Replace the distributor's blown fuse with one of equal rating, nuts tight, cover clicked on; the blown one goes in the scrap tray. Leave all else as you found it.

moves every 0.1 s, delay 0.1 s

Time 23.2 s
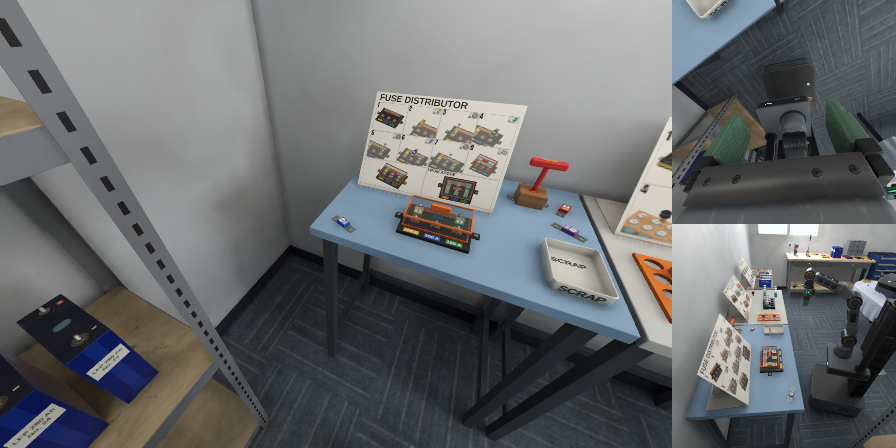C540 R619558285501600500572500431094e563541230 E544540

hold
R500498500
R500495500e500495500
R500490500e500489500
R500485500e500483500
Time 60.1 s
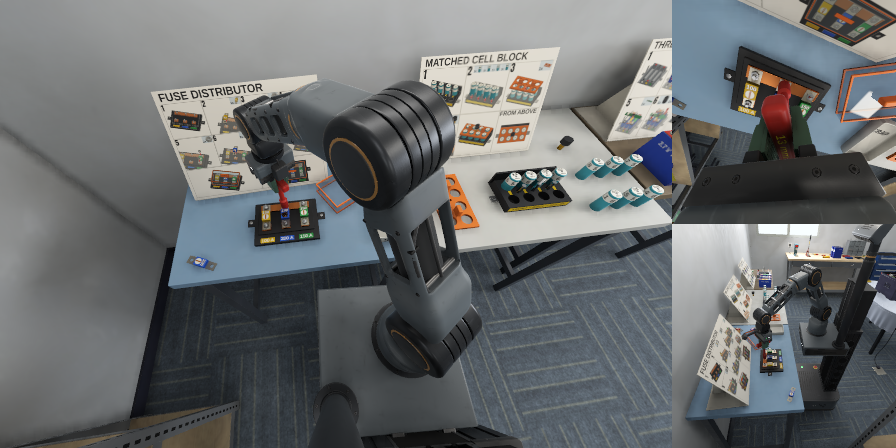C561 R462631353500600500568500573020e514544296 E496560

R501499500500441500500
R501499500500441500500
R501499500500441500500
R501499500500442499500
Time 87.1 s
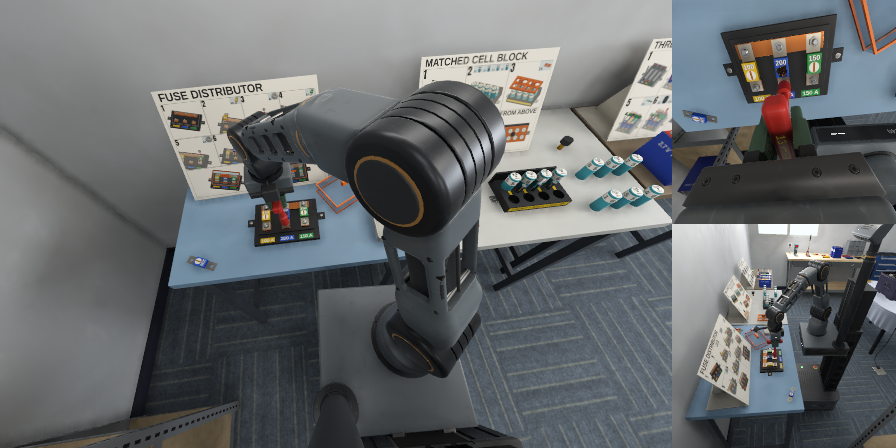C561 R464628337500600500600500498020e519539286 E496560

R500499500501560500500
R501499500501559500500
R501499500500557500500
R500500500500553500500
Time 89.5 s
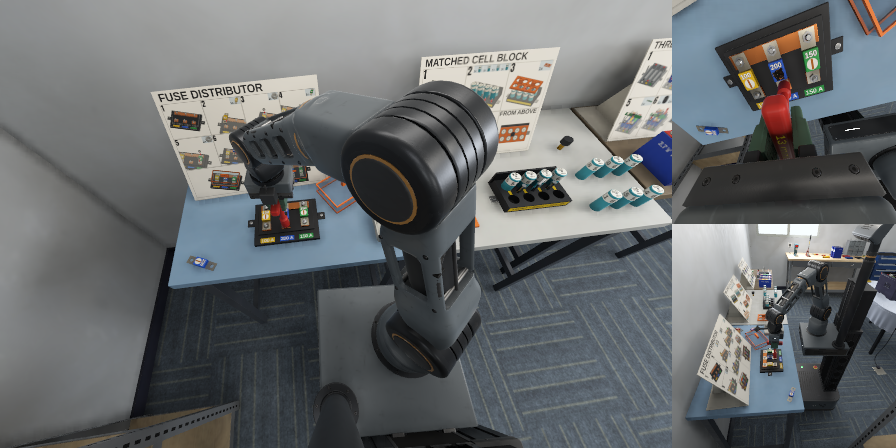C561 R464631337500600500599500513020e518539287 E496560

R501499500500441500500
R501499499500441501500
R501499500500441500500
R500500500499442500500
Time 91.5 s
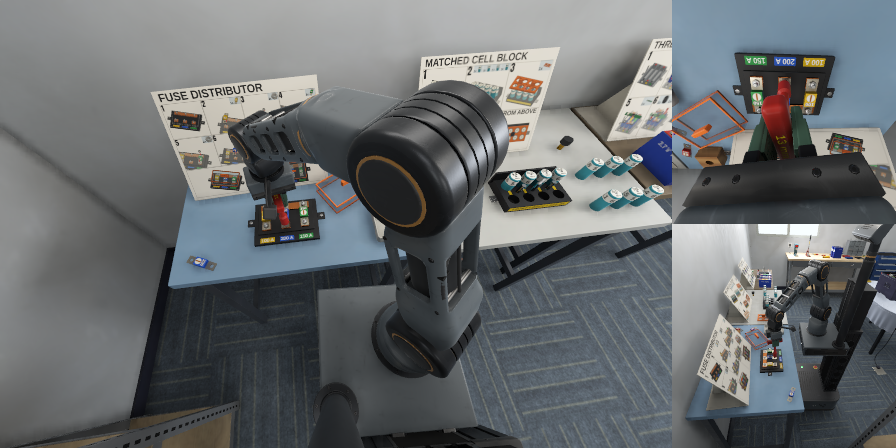C561 R464628337500600500404500474020e519538286 E496560

R500500499501558500500
R500500500501558500500
R500499500500558500500
R500499500500559500500
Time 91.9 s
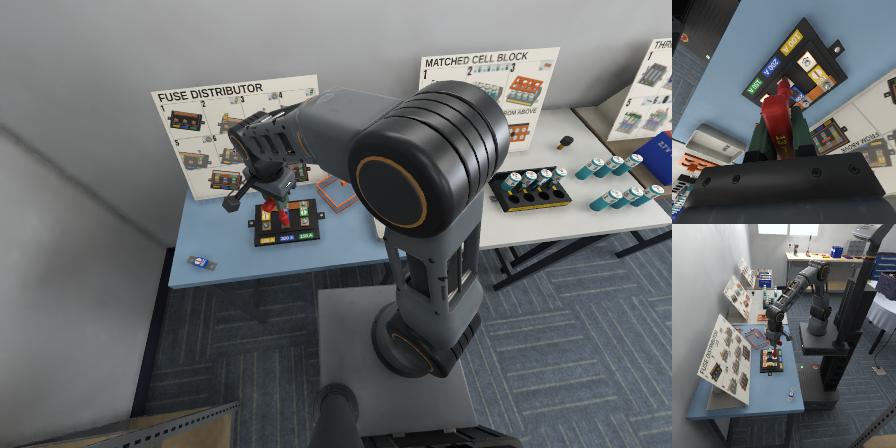C561 R464628337500600500417500556020e519538286 E496560

R500499500500559499500
R499499500500559499500
R499500500500558500500
R500500500500558500500
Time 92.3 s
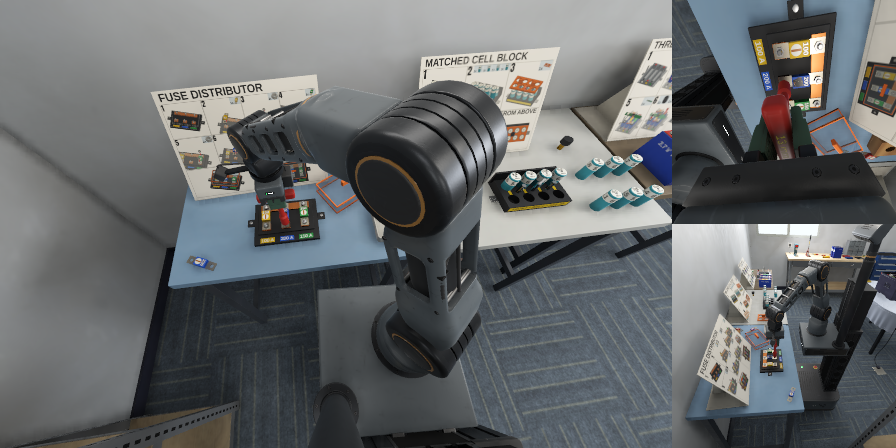C561 R464628337501600500492500600020e519539286 E496560

R500499500501559500500
R500499500501559500500
R500499500500559500500
R500499501500558500500
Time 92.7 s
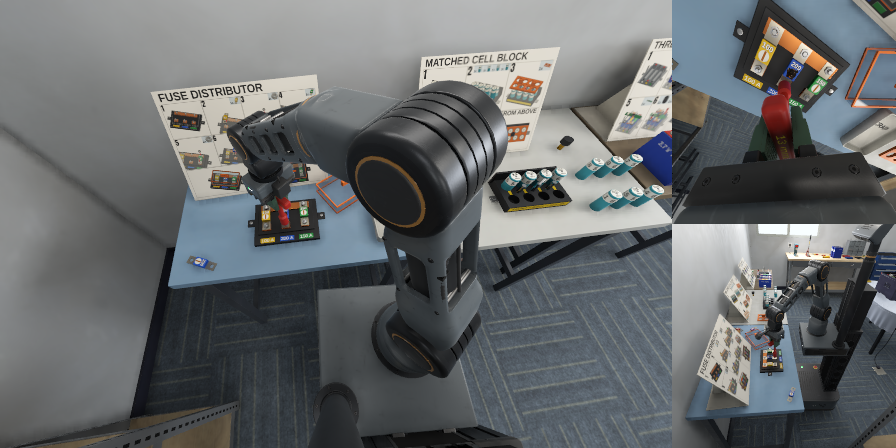C561 R464628337500600500573500569020e519538286 E496560

R500499501500559499500
R500499500500559500500
R501500500500559500500
R501500500500559500500
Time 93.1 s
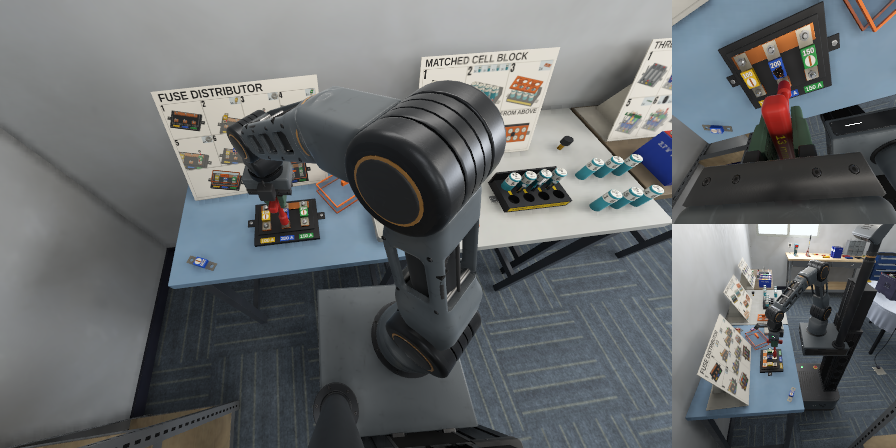C561 R464628337500600500599500487020e519539286 E496560

R500499500500559499500
R500499500501558499500
R500499500501553500500
R501499500500546500500
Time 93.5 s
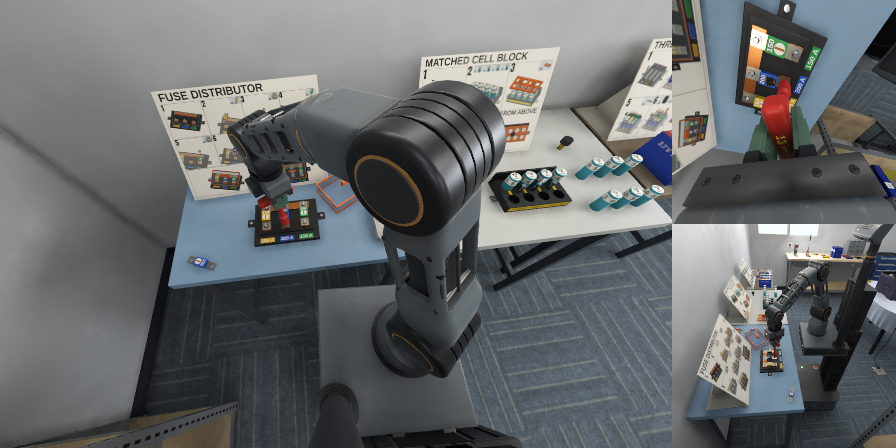C561 R464628337500600500552500415020e519539286 E496560

R501499500500531500500
R500500500500516500500
R500501500500507500500
R500502500
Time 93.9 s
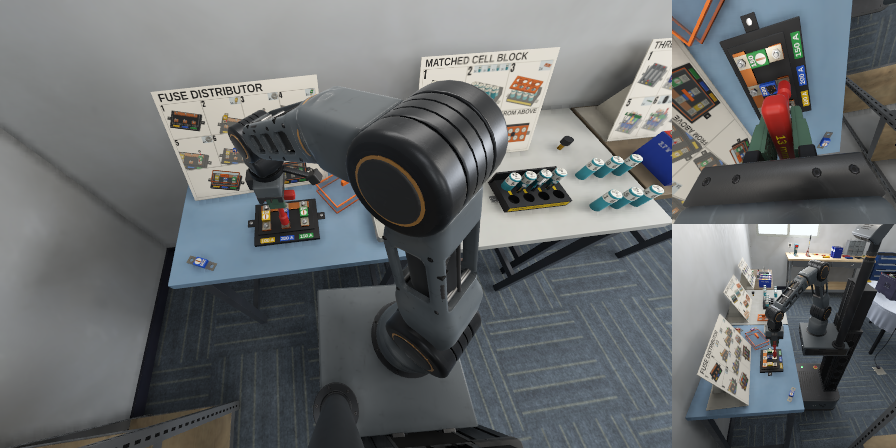C561 R464628337500600500506500400020e519539286 E496560

R500506500
R500509500
R500507500
hold
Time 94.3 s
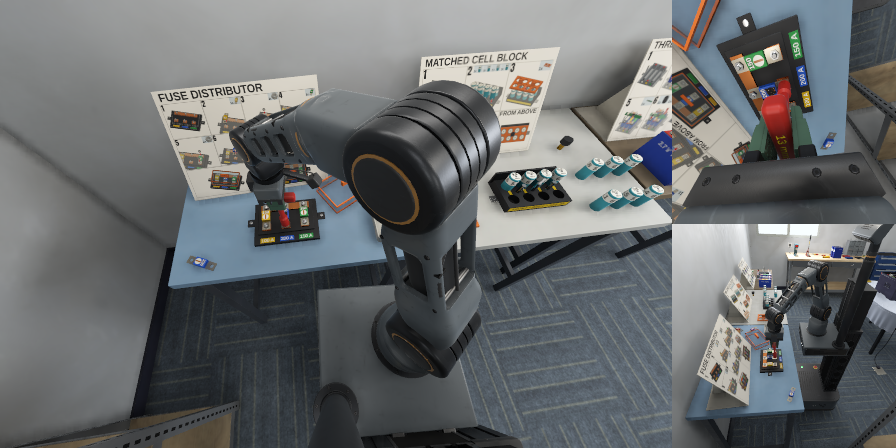C561 R464631337500600500504500400020e518539287 E496560

hold
R500500500500479500500
R500499500500457500500
R500499500500447500500
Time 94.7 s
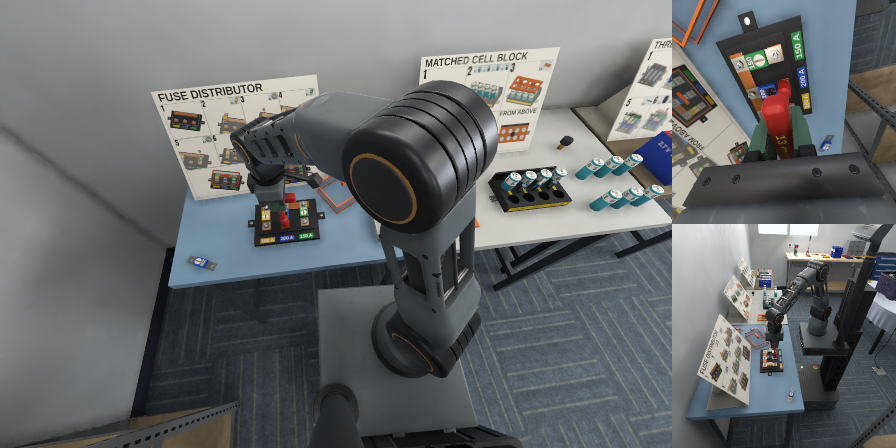C561 R464631337500600500516500401020e518539287 E496560

R500499500500444500500
R500499500500442500500
R500499500499440501500
R500499500499441501500
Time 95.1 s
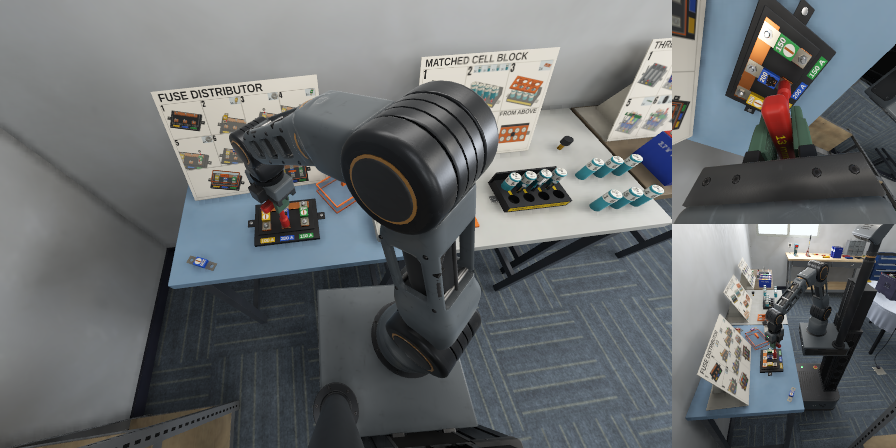C561 R464631337500600500584500446020e518539287 E496560

R500499500500441500500
R500499499500441500500
R500499500500441500500
R500499500500441500500
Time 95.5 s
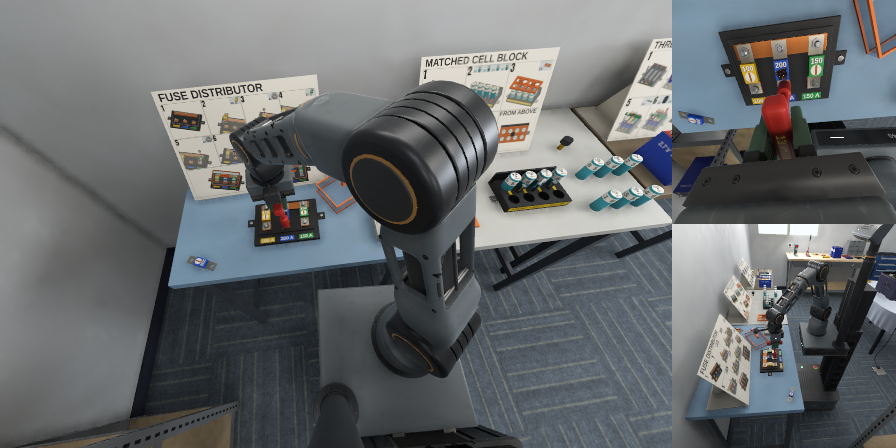C561 R464631337500600500595500532020e518539287 E496560

R500499500500442500500
R501499500500442500500
R501499500500442500500
R501499500500440500500
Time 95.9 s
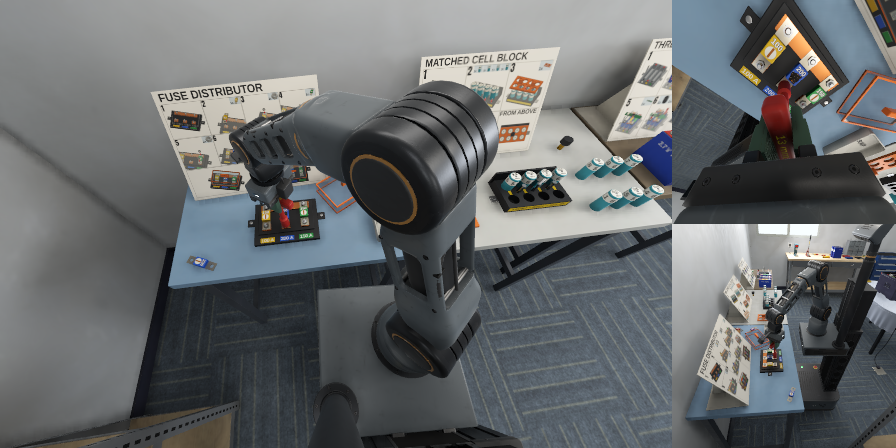C561 R464631337500600500535500594020e518539287 E496560

R501500500500441500500
R501500500500441500500
R500499500500442500500
R500499500499446500500
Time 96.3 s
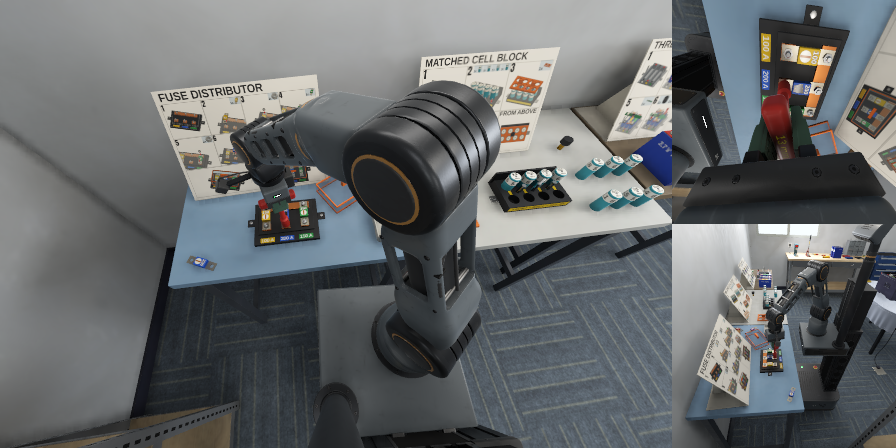C561 R464631337500600500448500585020e518539286 E496560

R500499500499452500500
R500497500500473500500
R500495500500494500500
R501494500
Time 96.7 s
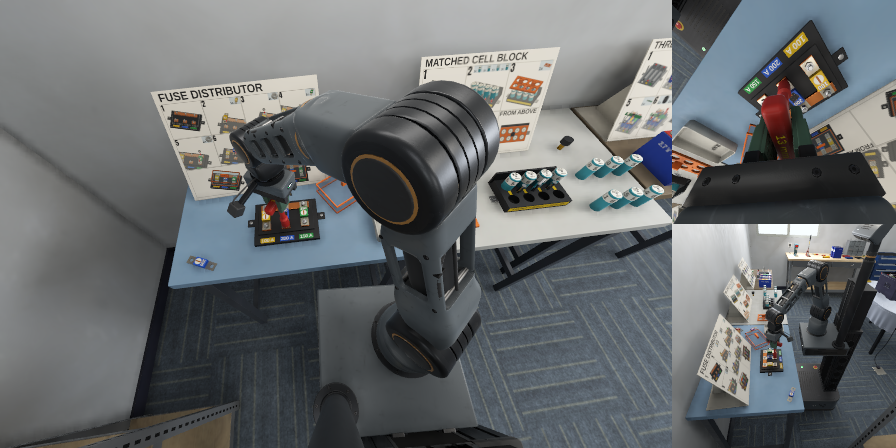C561 R464630337500600500407500536020e518539286 E496560

R501493500
R500493500
R500494500
R500496500
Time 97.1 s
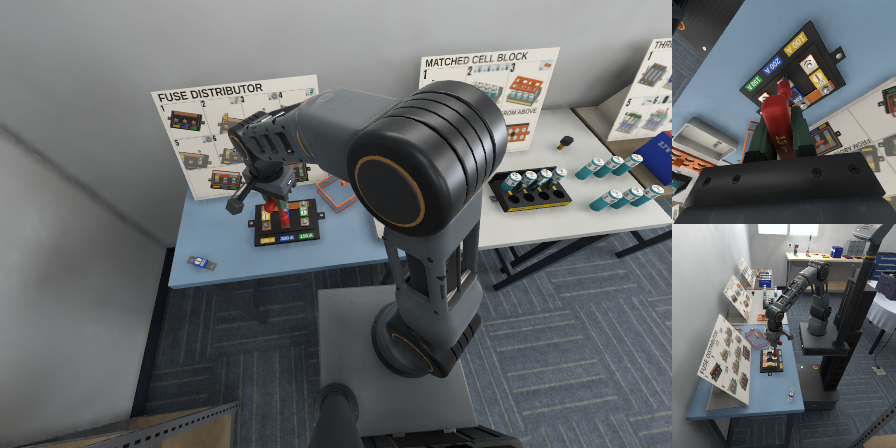C561 R464628337500600500407500537020e519538286 E496560

hold
hold
hold
R504492504
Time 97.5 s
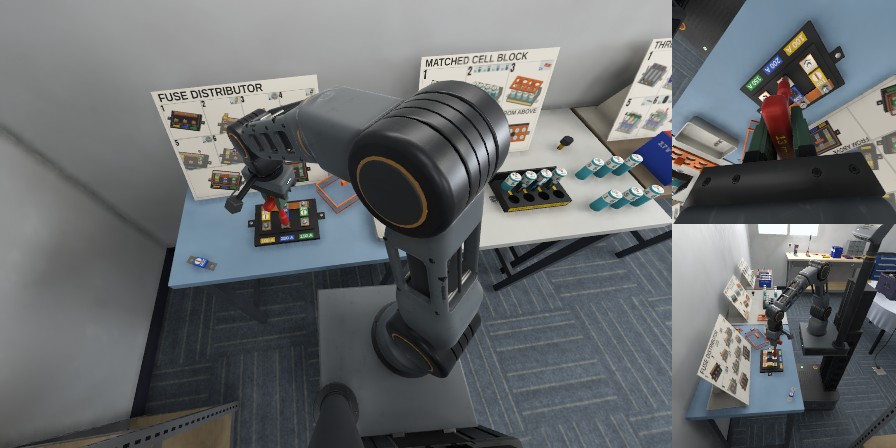C561 R464627337500600500407500537020e519538285 E496560

R510486509500502500500
R520485518500508500500
R529488527500513500500
R534490534500515500500
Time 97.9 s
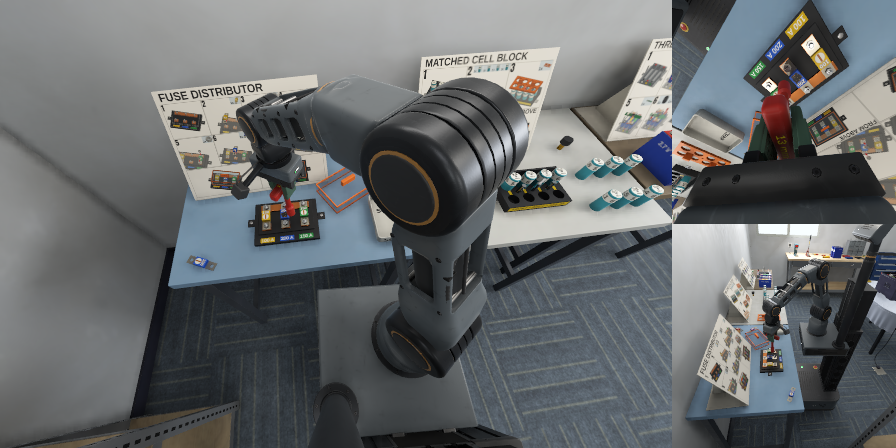C561 R470622343500600500411500545020e522538286 E496560

R537492536500517500500
R537495537501517500500
R535496538501517500500
R534497540500517499500
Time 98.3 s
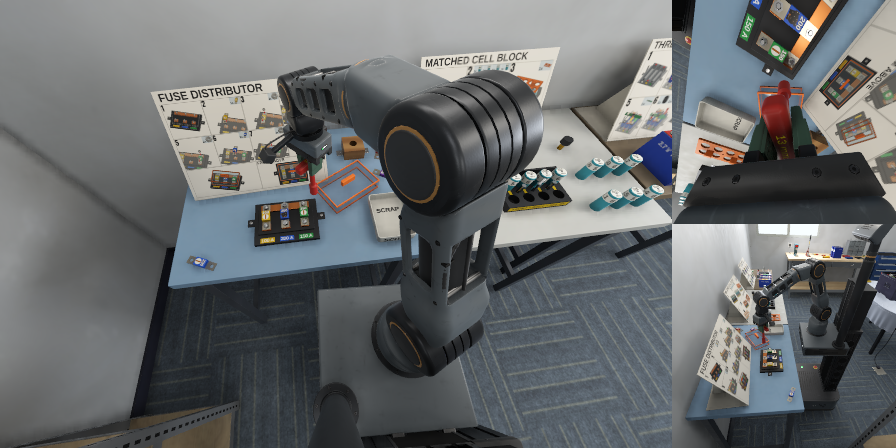C561 R486619359500600500424500566020e526538290 E496560

R533498541500517499500
R531499542500517500500
R529500544501517500500
R527501545501517499500
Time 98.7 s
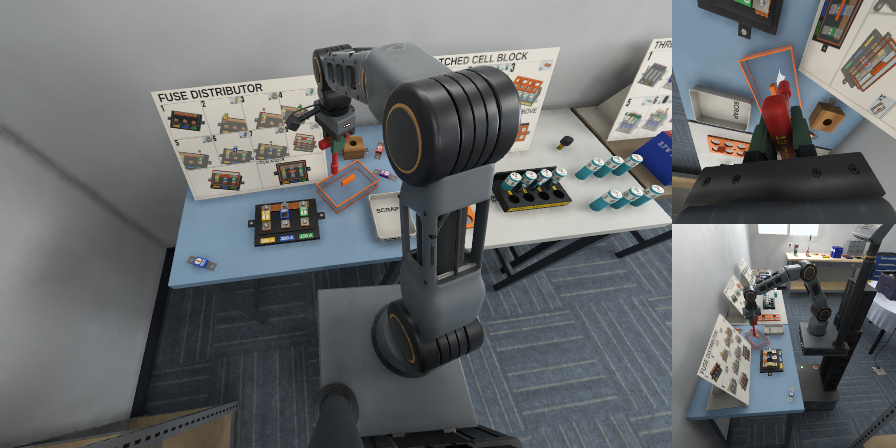C561 R500618378500600500444500583020e528542300 E496560

R524502546500517499500
R520504548500517500500
R517506550501517500500
R514508548501516500500
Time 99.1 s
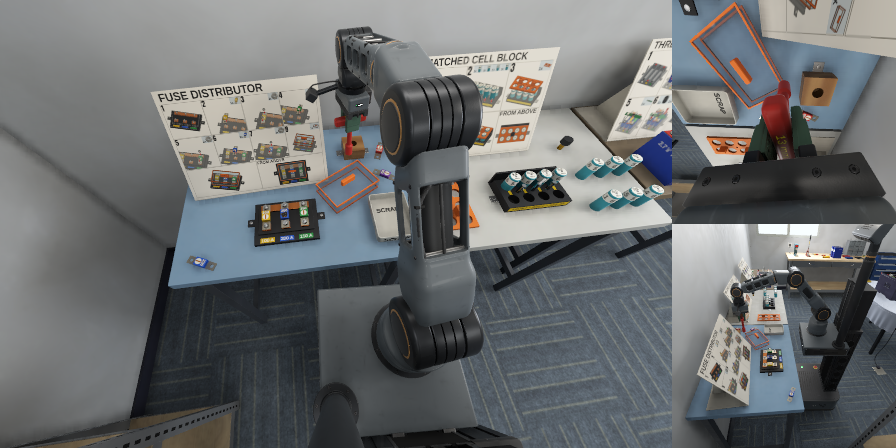C561 R510619399500600499468501595020e529552315 E496560

R510511544501514500500
R505515531500509500500
R502516517500505500500
R500509507
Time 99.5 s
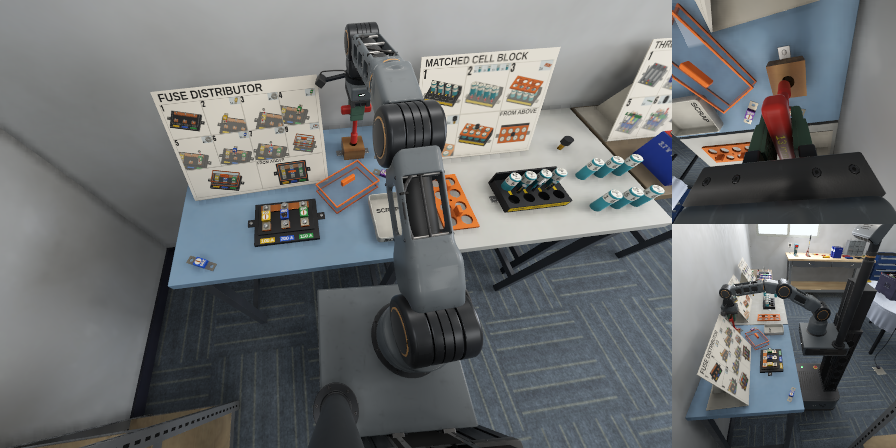C561 R513625414500600499485501599020e529570331 E496560

hold
hold
hold
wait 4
R500501499
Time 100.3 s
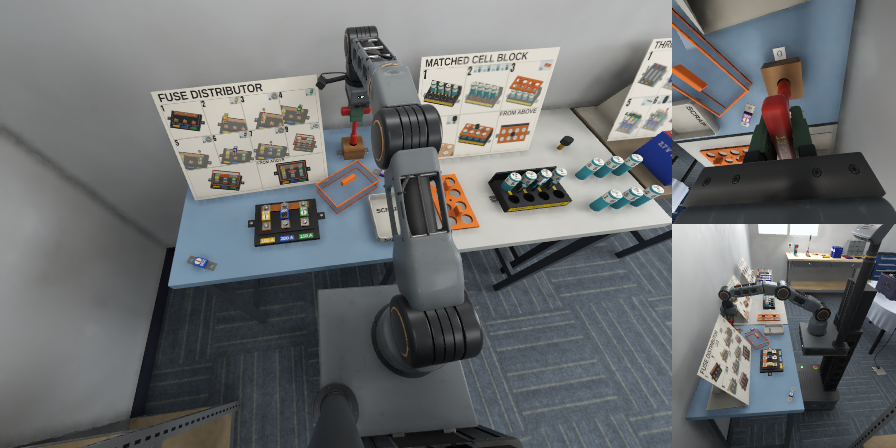C561 R513627416500600500486500599020e529573333 E496560

R499502499
R499502500
R500502500
R501503500
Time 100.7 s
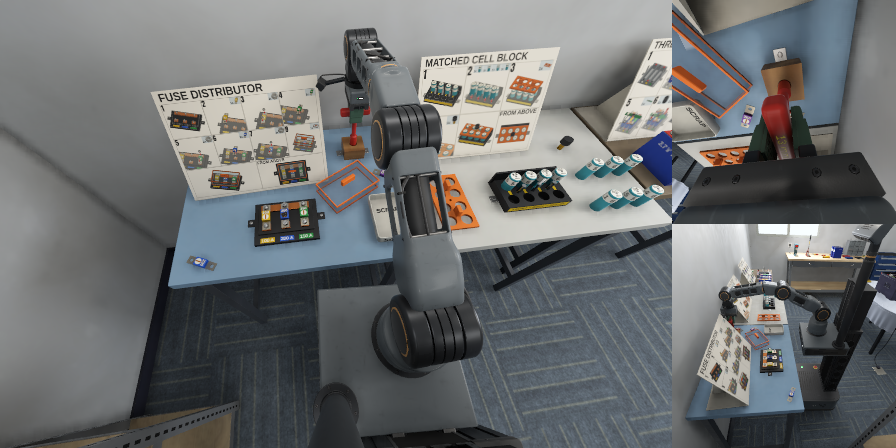C561 R513628416500600500486500599020e529573333 E496560

R501502500
R500501500
hold
hold
R500506499
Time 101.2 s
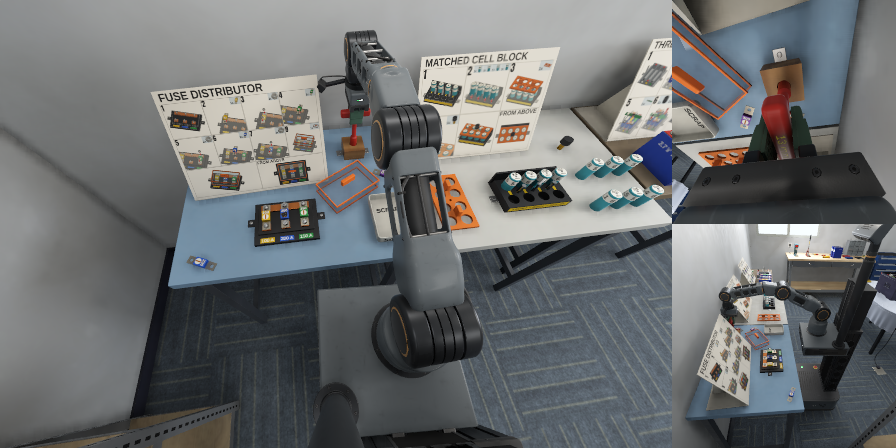C561 R513629416500600500486500599020e529573333 E496560

R500513499
R500515500
R500512500
R500508500
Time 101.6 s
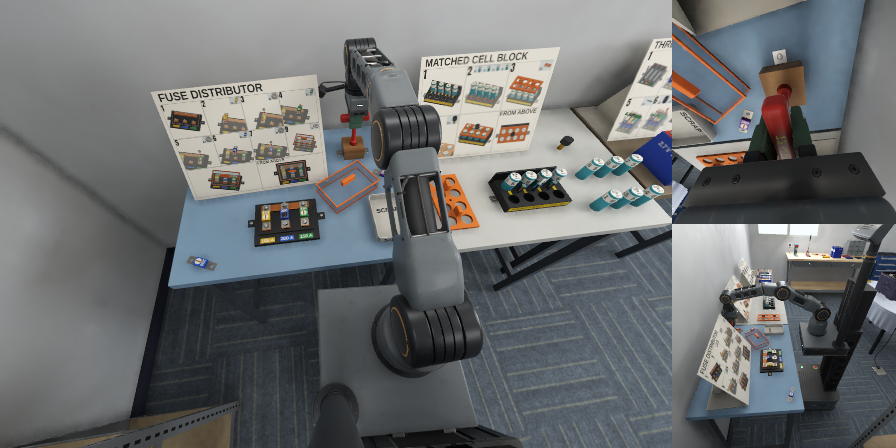C561 R513633416500600500486500599020e529574333 E496560

R500504500
hold
hold
R500501500500500500514
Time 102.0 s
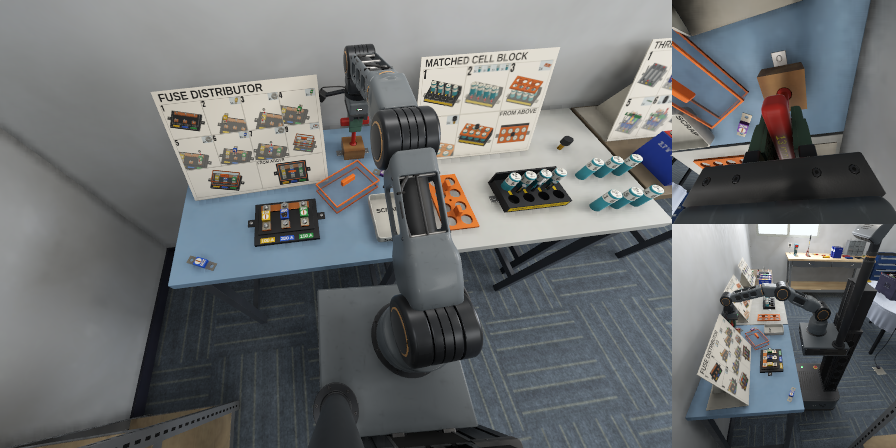C561 R513636416500600500486500599020e529574333 E496560

hold
hold
hold
hold
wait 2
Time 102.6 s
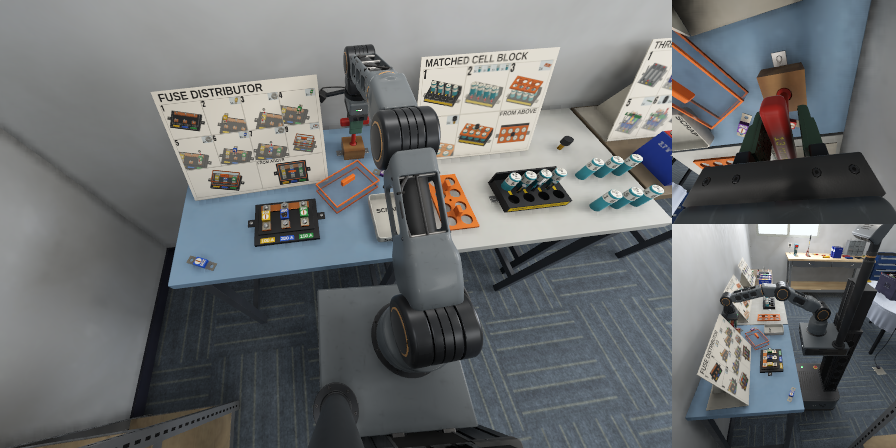C561 R513636416500600500486500599034e529574333 E496560

hold
hold
hold
hold
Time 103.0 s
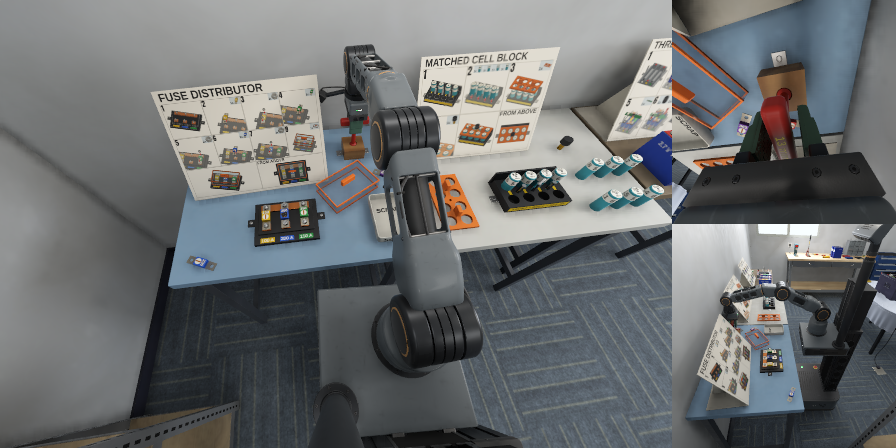C561 R513636416500600500486500599034e529574333 E496560

hold
R500488500500500500492
R500476499
R500470497500501500500
